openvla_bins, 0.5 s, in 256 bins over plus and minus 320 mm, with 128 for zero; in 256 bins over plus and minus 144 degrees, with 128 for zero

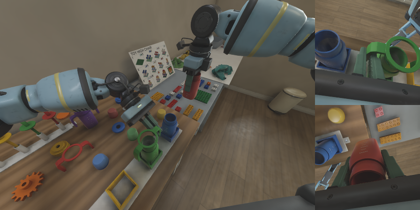R 141 -84 438, 2 72 69, 63 -54 55, 54. L -2 91 369, 65 76 7, -59 56 -59, 7. Base. Head -7 43. Camera 1289, 0 -73 -68

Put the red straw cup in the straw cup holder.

128 128 128 128 128 128 113 128 135 135 128 128 128 0 128 128 128 128 128
